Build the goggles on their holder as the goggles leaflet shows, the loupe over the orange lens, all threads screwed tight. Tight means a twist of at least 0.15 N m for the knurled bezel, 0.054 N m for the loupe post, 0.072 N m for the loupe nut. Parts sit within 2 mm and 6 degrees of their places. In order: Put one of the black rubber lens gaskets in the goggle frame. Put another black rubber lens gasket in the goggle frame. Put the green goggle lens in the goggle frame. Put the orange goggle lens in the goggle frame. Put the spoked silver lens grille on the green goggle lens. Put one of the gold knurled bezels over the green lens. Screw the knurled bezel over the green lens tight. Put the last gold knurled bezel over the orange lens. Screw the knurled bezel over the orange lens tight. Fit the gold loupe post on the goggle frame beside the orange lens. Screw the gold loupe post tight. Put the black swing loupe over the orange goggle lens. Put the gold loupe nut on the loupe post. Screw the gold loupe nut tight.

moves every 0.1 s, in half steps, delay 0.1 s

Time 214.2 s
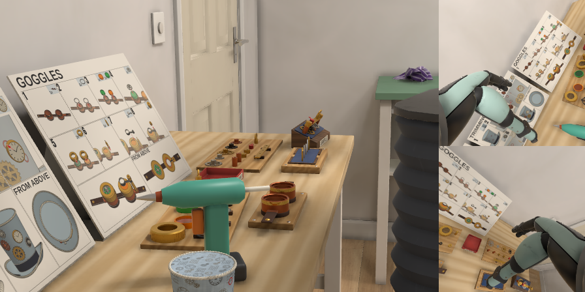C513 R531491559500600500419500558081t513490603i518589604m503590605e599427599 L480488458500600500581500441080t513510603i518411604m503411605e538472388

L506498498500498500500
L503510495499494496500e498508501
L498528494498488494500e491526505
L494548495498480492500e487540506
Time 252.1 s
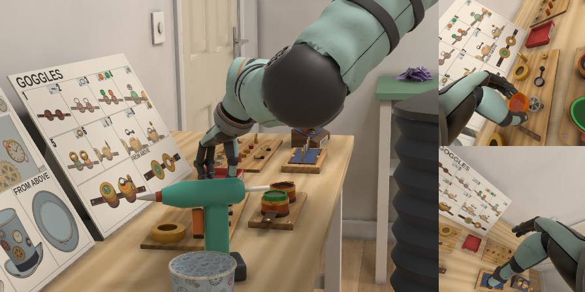C513 R532491559500600500419500558081t513490603i518589604m503590605e600427599 L500574516500600500568500427034t513484605i520438605m506437606e523524425

L580480548e514538552
L581496550e522542556
L576512547e529544554
L561524535e530534541
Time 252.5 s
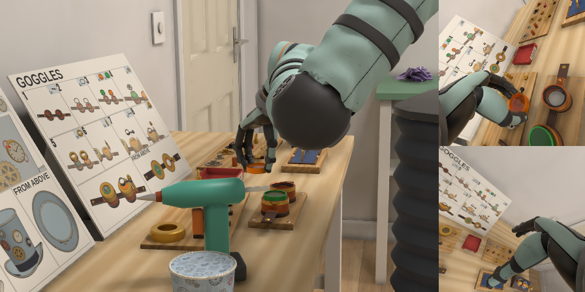C513 R532491559500600500419500558081t513490603i518589604m503590605e599427599 L517571527500600500568500427034t513484605i520438605m506437606e527532435

L541528523e524522524
L520524510e514510512
L507518502e505504503
L501508497e500502500
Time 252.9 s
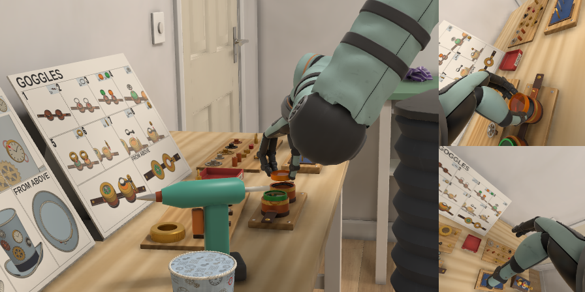C513 R532491559500600500419500558081t513490603i518589604m503590605e599427599 L526577533500600500568499427034t513484605i520438605m506437606e532538442

L501500497
L502498499
hold
hold
L504500499501498502500
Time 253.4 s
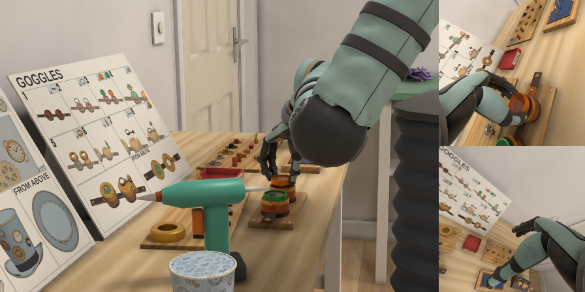C513 R532491559500600500419500558081t513490603i518589604m503590605e599427599 L526578533501600500568500426034t513484605i520438605m506437606e532538441

L503504497
L503504497
L502502499t500492498i499505499m500505498
L502500499t500497500i500502500m500502500
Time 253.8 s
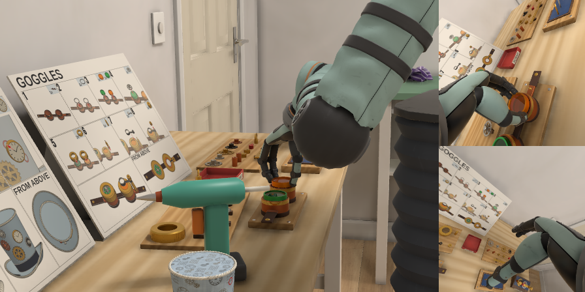C513 R532491559500600500419500558081t513490603i518589604m503590605e599427599 L526579532500600500568500427034t513484605i520438605m506437606e533539441

Lt500501500i500499500m500499500
L502498499i500498500m500498500
Lt500501500i500498500m500497500
Lt500502500i500497500m500497500
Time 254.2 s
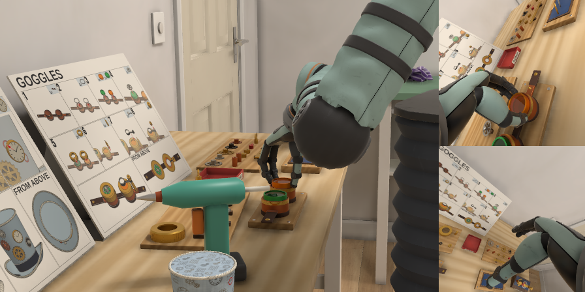C513 R532491559500600500419500558081t513490603i518589604m503590605e599427599 L526579532500600500568500427037t513486605i520437605m506437605e533539441

Lt500505500i500495500m500495500
Lt500504500
hold
hold
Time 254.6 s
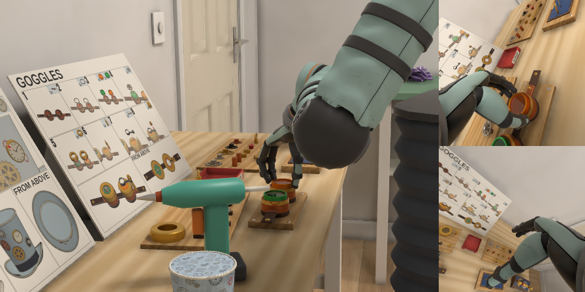C513 R532491559500600500419500558081t513490603i518589604m503590605e599427599 L526580532500600500568500427046t512490605i520431605m506431605e533539441

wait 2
L502488499
L502480499
L502476499
L499472498t500496500i500503500m500503500
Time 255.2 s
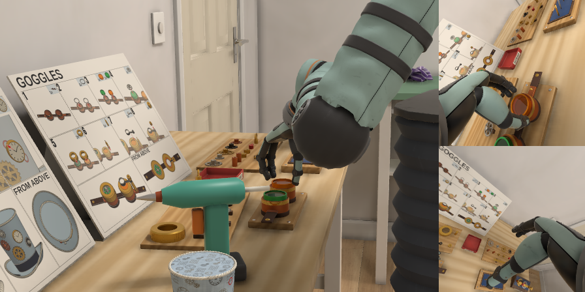C513 R532491559500600500419500558081t513490603i518589604m503590605e599427599 L526578532500600500568500427047t512491605i520431605m506431605e533539441

L480468490501504502500t500491500i500508500m500508500
L456468480500508500500t500487500i500512500m500512500e459462475
L434484470500510500500t500497500i500503500m500504500e452448461
L418502461500512500500t500495499i499503499m499503499
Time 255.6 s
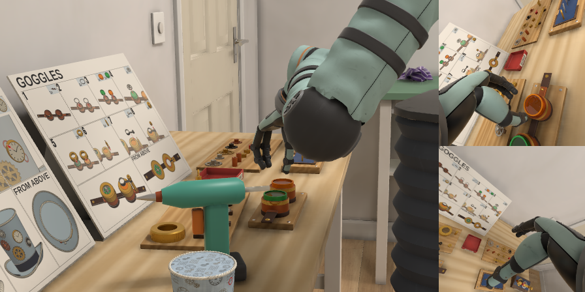C513 R532491559500600500419500558081t513490603i518589604m503590605e599427599 L521572530500600500566500425032t513483605i520439606m506438605e528535438

L414516454500514500500t500499500i500503500m500503500
L420524454500518500500t500496500i500505500m500505500
L442532464500516500500t500501500i500499500m500499500
L468536477500512500500t500495499i500502499m500502499
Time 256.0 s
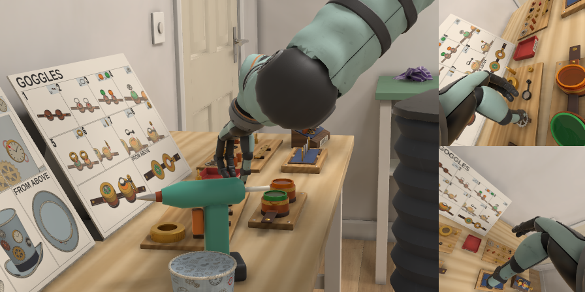C513 R531491559500600500419500558081t513490603i518589604m503590605e599427599 L503575520500600500557500418024t513479605i520443605m506443605e520522427

L486522490t500498500i500502500m500502500
L497504499t500497500i500501500m500501500
Lt501495499i500503500m500502500
Lt500500501i500501500m500501500
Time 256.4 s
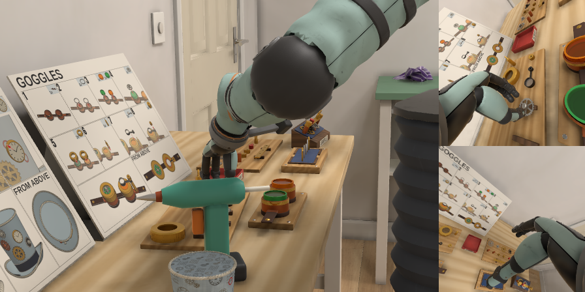C513 R532491559500600500419500558081t513490603i518589604m503590605e599427599 L498581517500600500553500415019t513476604i520444605m505444605e520520426

Lt500498500
Lt500502500
L504502501i500499500
L504512501501502502500
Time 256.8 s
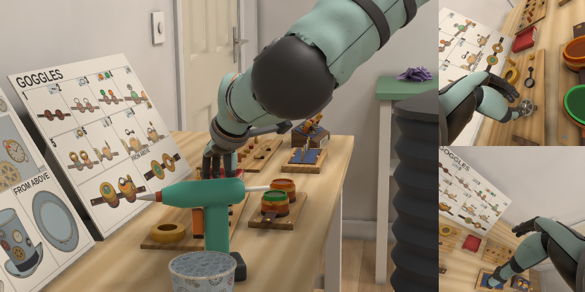C513 R531491559500600500419500558081t513490603i518589604m503590605e599427599 L498581517500600500553500415017t513475604i520446605m505445605e520520426

L504516501
L503514501
L503510501
L503508501
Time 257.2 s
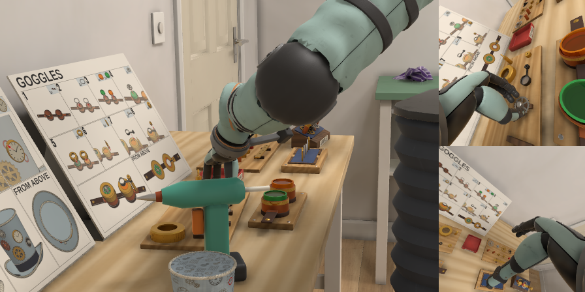C513 R532491559500600500419500558081t513490603i518589604m503590605e599427599 L498584518499600500552501415018t513476604i520445605m505445605e521522426

L503504501
hold
hold
Lt500498500i500502500m500502500
Lt500496500i500504500m500504500
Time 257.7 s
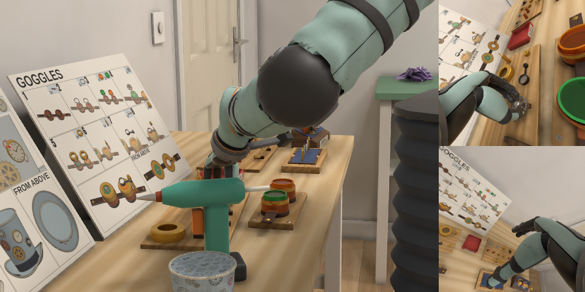C513 R532491559500600500419500558081t513490603i518589604m503590605e599427599 L498586518499600500552501415018t513476604i520445605m505445605e521523427

Lm500504500
Lt500497500i500504500m500504500
Lt500497500i500504500m500504500
Lt500497500i500504500m500504500
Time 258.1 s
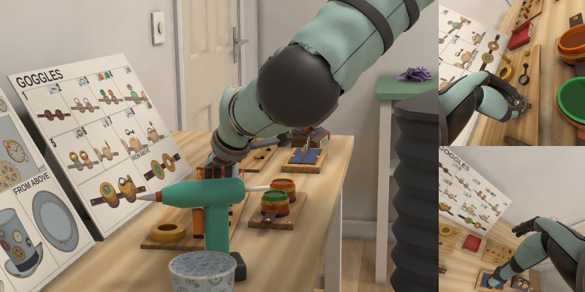C513 R532491559500600500419500558081t513490603i518589604m503590605e599427599 L498586518499600500552501415010t513472604i520449605m505450605e521523427

Lt500501500m500501500
Lt500495498i499501499m500501499
Lt501490497i499503499m500503498
Lt501485495i499504498m499505497
Lt501487496i499505498
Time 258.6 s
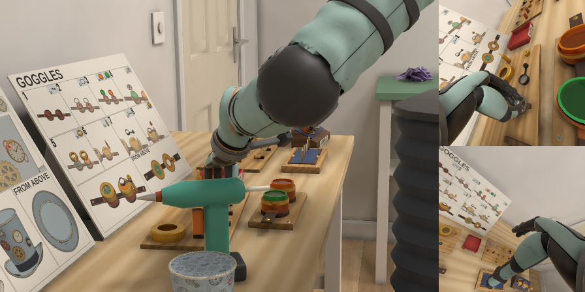C513 R532491559500600500419500558081t513490603i518589604m503590605e599427599 L498586518499600500552501415008t513472604i520451605m506451605e521523427

Lt501487496i499506498m500506498
Lt501492497i499506498m500504499
Lt500497499i499504499m500502500
hold
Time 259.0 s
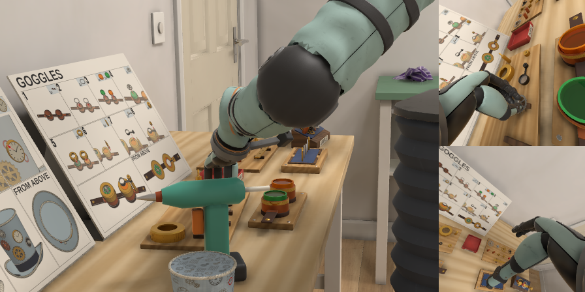C513 R532491559500600500419500558081t513490603i518589604m503590605e599427599 L498586518499600500552501415001t513467603i520452605m505454604e521523427

L504496499t500495499i499504499m500502499
L504492499
L502486499
L503480501
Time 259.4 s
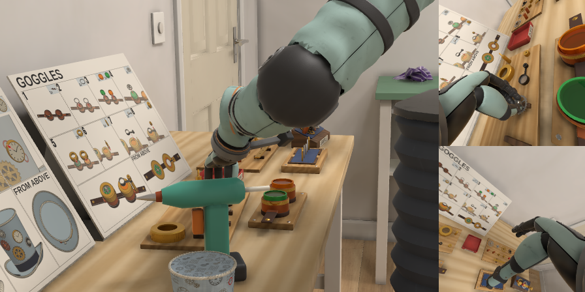C513 R532491559500600500419500558081t513490603i518589604m503590605e599427599 L498585517499600500552501415002t513468604i520452605m505454604e521523426

L503476501
L503480501
L504482501
L514470498
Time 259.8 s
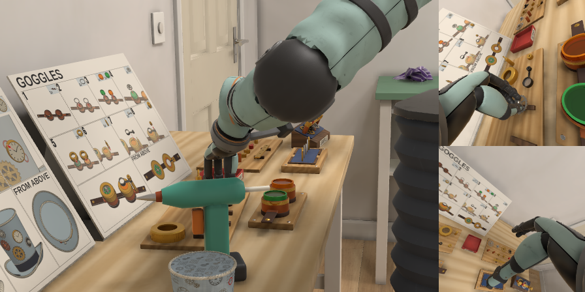C513 R532491559500600500419500558081t513490603i518589604m503590605e599427599 L498581518499600500552501415002t513468604i520452605m505454604e520521426

L528456495
L550454493t500494498i499505498m500503499
L568458491t501492497i499506498
L576474489t501491497m500504499
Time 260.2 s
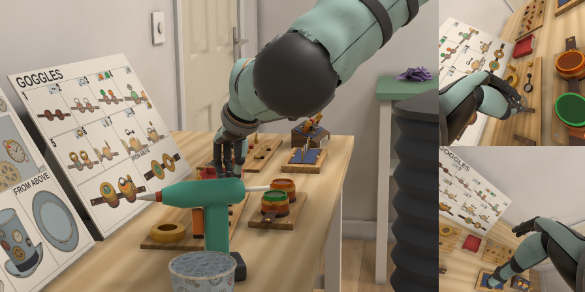C513 R531491559500600500419500558081t513490603i518589604m503590605e599427599 L504574517499600501552501415002t513468604i520452605m505454604e520519423

L576494487t501490496i499507498m500505498
L560512490
L540524494t501492497i498506498m500504498
L520524498t501491497
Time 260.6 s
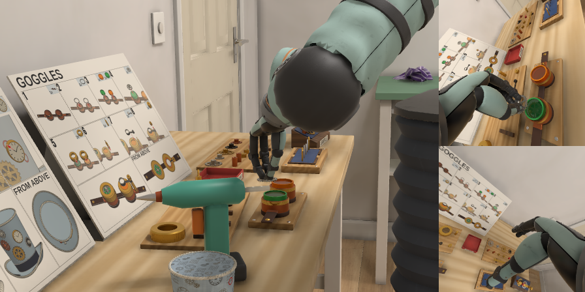C513 R532491559500600500419500558081t513490603i518589604m503590605e599427599 L520573514499600500552501415001t513467603i521453605m505455604e527525420

L506518500
hold
hold
hold
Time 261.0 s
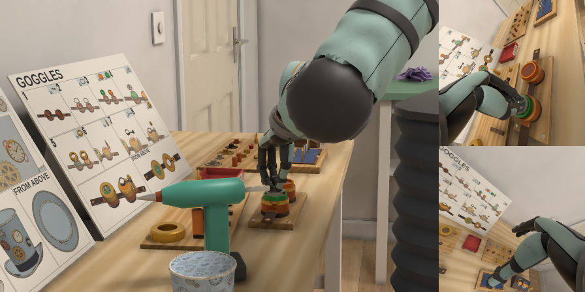C513 R531491559500600500419500558081t513490603i518589604m503590605e599427599 L521577514499600500552501415001t513468604i520453605m505455604e529526420

L504500499499500498500
L504504499
L502504499
L502504499t500493498i499505499m500503499
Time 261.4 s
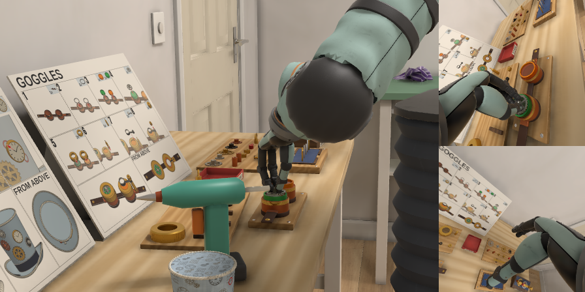C513 R532491559500600500419500558081t513490603i518589604m503590605e599427599 L522577514500600500552500415001t513468604i520453605m505455604e529526420

Lt500498499i500502499m500501499e494496502
Lt500500499i500499500m500499500
Lt500501500i500498500m500498500
Lt500501500i500497500m500497500
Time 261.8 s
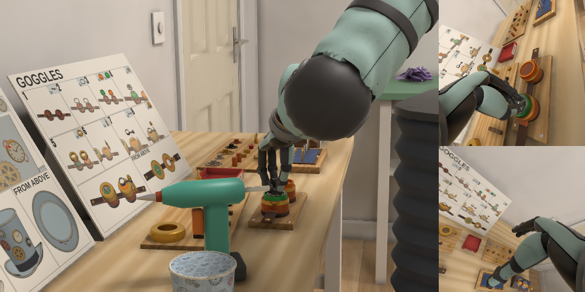C513 R532491559500600500419500558081t513490603i518589604m503590605e599427599 L522578514500600500552500415003t513469604i520453605m505455604e528525420

Lt500502500i500496500m500497500
Lt500504500i500494500m500495500
Lt500505500i500494501
Li500494501
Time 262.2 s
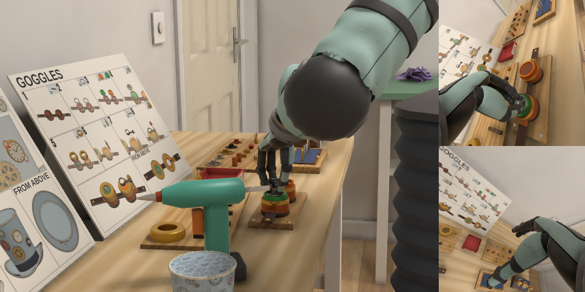C513 R532491559500600500419500558081t513490603i518589604m503590605e599427599 L522578514500600500552500415008t513470603i520450604m505450604e528525420

Lt501505500i500494501
Li500495501
Lt500501500m500501500
Lt500499501i501497501m500499501
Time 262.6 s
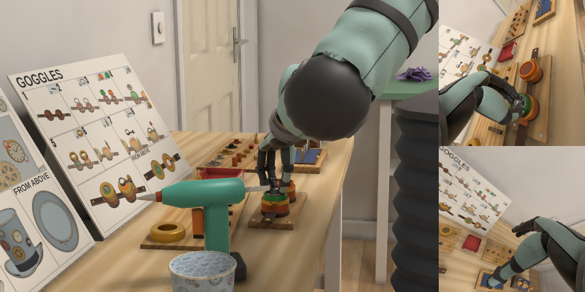C513 R532491559500600500419500558081t513490603i518589604m503590605e599427599 L522578514500600500552500415015t513475603i519447604m505448604e528525420

Lt500494500i501500500m500501500
Lt500490498i500503500m500503499
Lt500490497m500505498
Lt501490497i499504500
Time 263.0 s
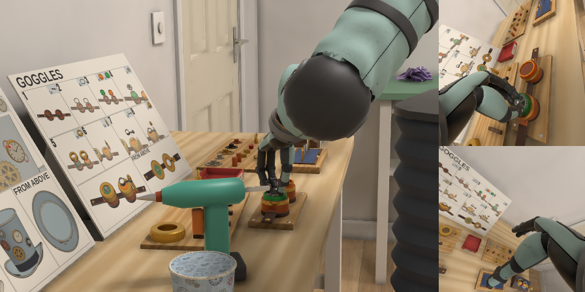C513 R532491559500600500419500558081t513490603i518589604m503590605e599427599 L522578514500600500552500415010t513472604i520448604m505450604e528525420

Li499504499
L500500500
L499500498i500503499
hold
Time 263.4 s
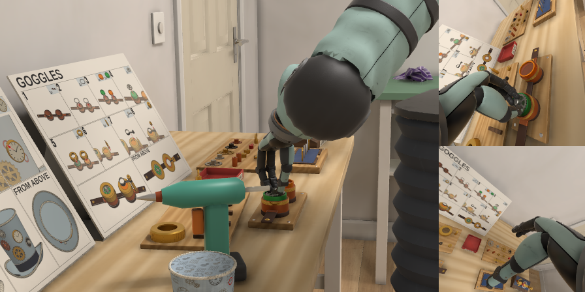C513 R532491559500600500419500558081t513490603i518589604m503590605e599427599 L521578514500600500552500415005t513469603i519450604m505452603e528525420

Lt500496499
Lt500499500i500501500
Lt500502500i499500500m500499500
Lt500503500i499499500m500498500
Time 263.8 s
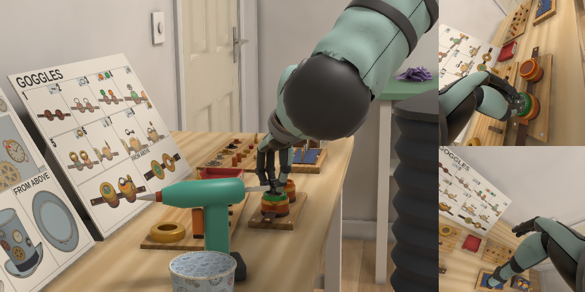C513 R532491559500600500419500558081t513490603i518589604m503590605e599427599 L521578513500600500552500415005t513468603i519449605m505452603e528525420

Lt500503500i500498500m500497500
Lm500498500
Lt500502501m500497501
Lt500504501i500498500m500497501
Lt500504501m500497501
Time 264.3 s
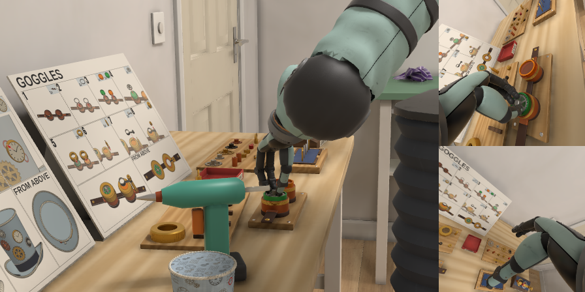C513 R532491559500600500419500558081t513490603i518589604m503590605e599427599 L521578513500600500552500415011t513472603i519448605m505448604e528525420

Lt500504501i500498501m500497501
hold
Lt500503501
hold
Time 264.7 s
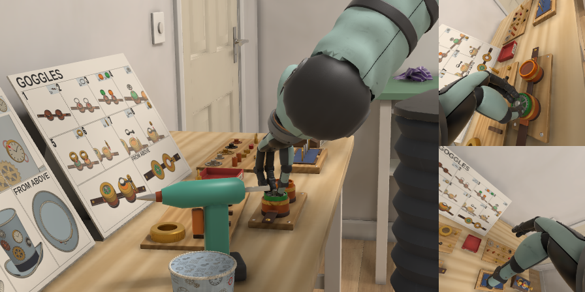C513 R532491559500600500419500558081t513490603i518589604m503590605e599427599 L521578513500600500552500415016t513474604i519445605m505446605e528525420

L504490499t500503501
L504480499t500504501
L503474501t500502500
L497474503t500502500i501497500m500498501
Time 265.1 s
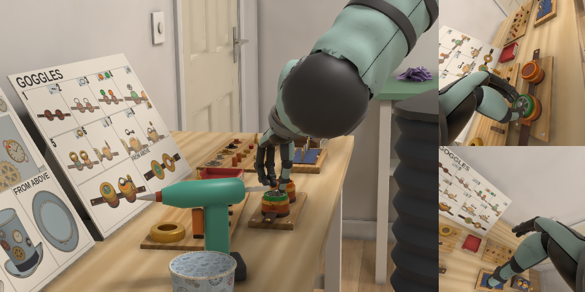C513 R532491559500600500419500558081t513490603i518589604m503590605e599427599 L521575513500600500552500415019t513477605i519445605m505445605e527524419

L478472515t500507500i501492500m500492501
L455472529t500512500i500487500m500487500
L430488539t500516500i500484500m500483500
L413506544t500515500i500485500m500485500
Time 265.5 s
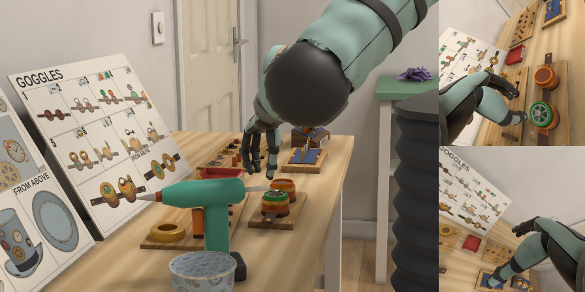C513 R532491559500600500419500558081t513490603i518589604m503590605e599427599 L514571518500600500552500415037t513486605i520435606m505435605e523522422

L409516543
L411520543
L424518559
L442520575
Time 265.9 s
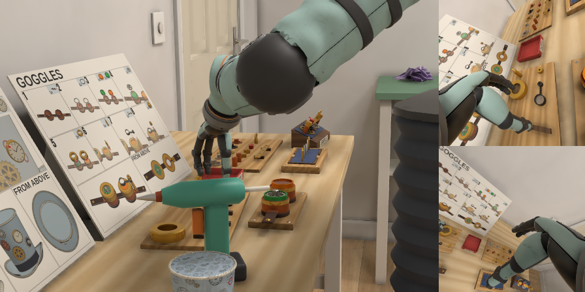C513 R531491559500600500419500558081t513490603i518589604m503590605e599427599 L493575527501600500552499415062t513498605i520423606m505423606e516520433

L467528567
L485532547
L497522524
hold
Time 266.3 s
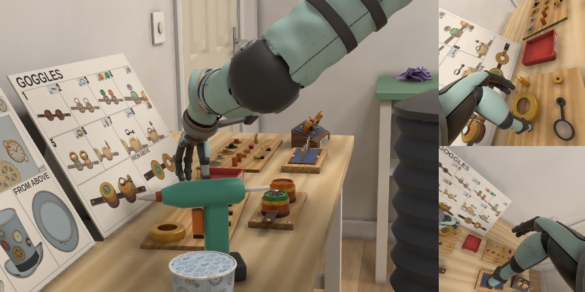C513 R531491559500600500419500558081t513490603i518589604m503590605e599427599 L486581540501600500552499415062t513498605i520423606m505423606e514522448

hold
hold
L486482488500494500500
L475466481500490500500
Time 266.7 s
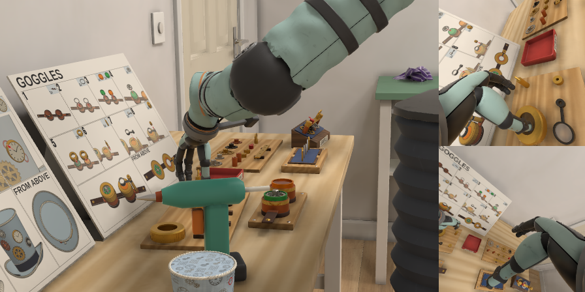C513 R532491559500600500419500558081t513490603i518589604m503590605e600427599 L485581539500600500554500416062t513498605i520423606m505423606e514523449

L486456488
L500450500
L516456510500506500500
L524468516501510502500
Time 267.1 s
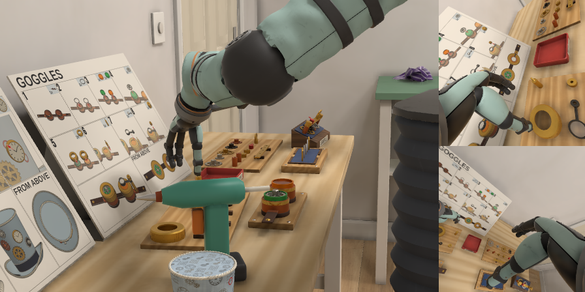C513 R531491559500600500419500558081t513490603i518589604m503590605e600427599 L483572538500600500555500417062t513498605i520423606m505423606e512520447

L516482512
L508492504500502500500
hold
hold
L503496491
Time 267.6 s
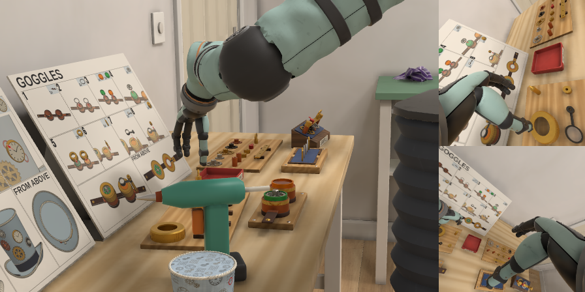C513 R532491559500600500419500558081t513490603i518589604m503590605e599427599 L486569540500600501552501414062t513498605i520423606m505423606e511518447

L507500483
L510528478
L511554476
L512554479
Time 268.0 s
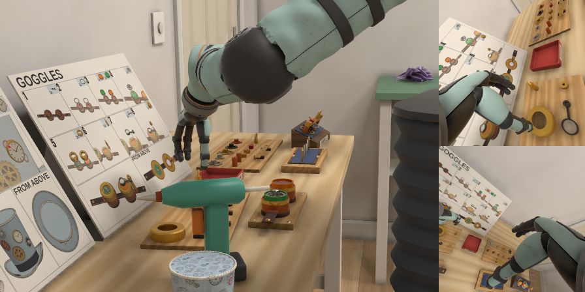C513 R532491559500600500419500558081t513490603i518589604m503590605e599427599 L486572537500600500552501415062t513498605i520423606m505423606e512519444

L510542484
L505522490
hold
hold
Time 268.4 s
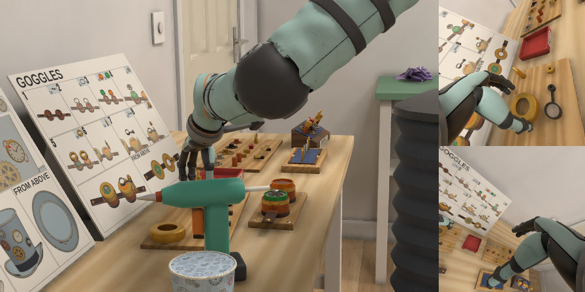C513 R532491559500600500419500558081t513490603i518589604m503590605e599427599 L488582533500600501552501414062t513498605i520423606m505423606e515523442

L503496501
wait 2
L502506499499498498500
L503516501
L504516501498500501500
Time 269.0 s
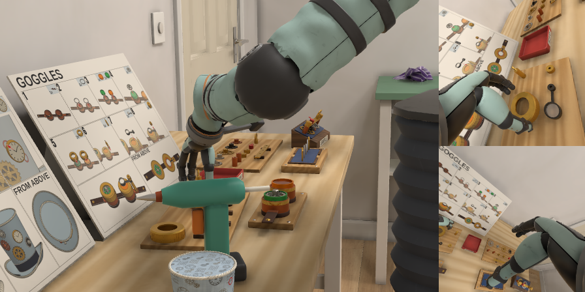C513 R532491559500600500419500558081t513490603i518589604m503590605e599427599 L488583533500600500552500415062t513498605i520423606m505423606e516523443

L504512499
L502508499
L502504499
hold
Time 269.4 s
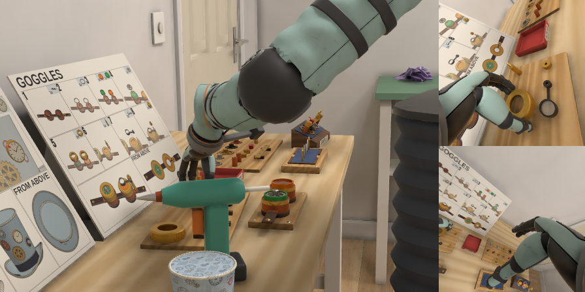C513 R532491559500600500419500558081t513490603i518589604m503590605e599427599 L488586533500600499552499415062t513498605i520423606m505423606e517525444

hold
L503498501t500499500i500501500m500503500
Lt500497500i500504500m500505500
hold
Lt500497500i500504500m500505500
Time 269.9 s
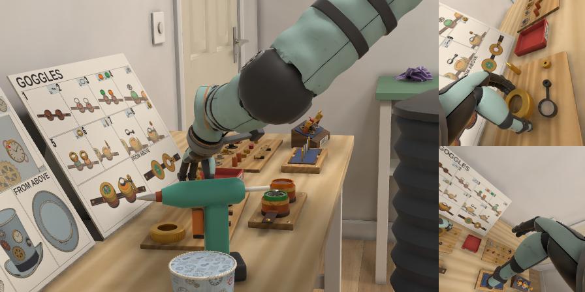C513 R532491559500600500419500558081t513490603i518589604m503590605e599427599 L488587534500600499552499415060t513497605i520424606m505425606e517525444

Lt500497500i500504500m500505500
Lt500497500i500504500m500505500
Lt500497500i500504500m500505500
Lt500501500i500504500m500500499
Li500504500
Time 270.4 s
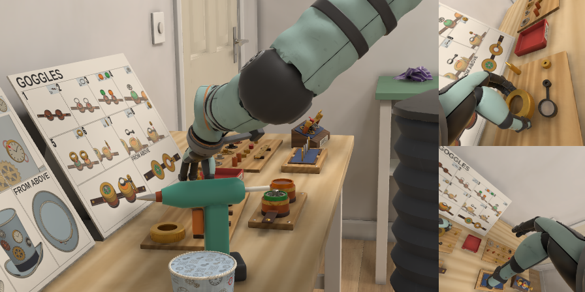C513 R532491559500600500419500558081t513490603i518589604m503590605e599427599 L488587534500600499552499415051t513495605i520431606m505431606e517525444

Lt500496500i500501500m500503499
Lt500489500i499502500m500505500
Lt501485499i499504499m500507499
Lt501487499
Lt501487499i500506499m500507499
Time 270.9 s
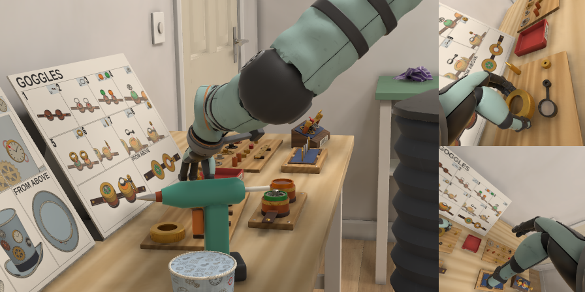C513 R532491559500600500419500558081t513490603i518589604m503590605e599427599 L488587534500600499552499415049t513493605i520431605m505432605e517525444

hold
hold
L502490499
L504484499
L502480499
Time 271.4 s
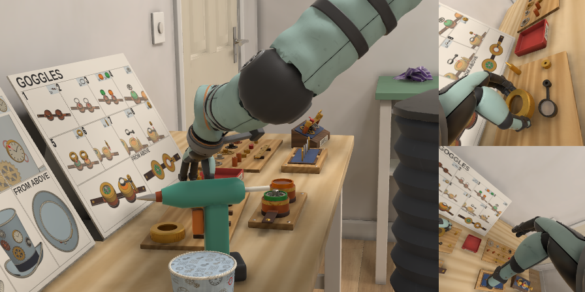C513 R532491559500600500419500558081t513490603i518589604m503590605e599427599 L488586533500600499552499415048t513493605i521432605m505432605e517525444

L502476499
L503470501
L504466501500498500500
L513460494500486500500e495492491
